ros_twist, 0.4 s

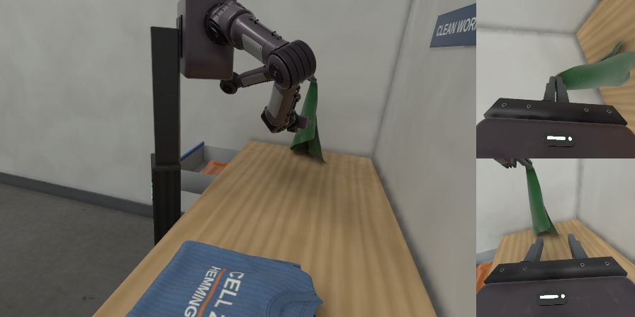R 440 -108 1104, 75 63 -21, 64 -77 0, 50. L 630 172 1244, 84 22 -49, -49 -7 -87, 2. Base. Camera -171 -1153 1372, 29 89 -36, 96 -29 7

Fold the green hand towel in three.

right_twist: {linear: {x: 0.001, y: -0.001, z: 0.000}, angular: {x: 0.00, y: 0.00, z: 0.00}}
right_gripper: {position: 0.050}
left_twist: {linear: {x: -0.068, y: -0.065, z: 0.125}, angular: {x: -0.06, y: -0.03, z: -0.28}}
left_gripper: {position: 0.000}
cmd_vel: {linear: {x: 0.000, y: 0.000}, angular: {z: 0.000}}
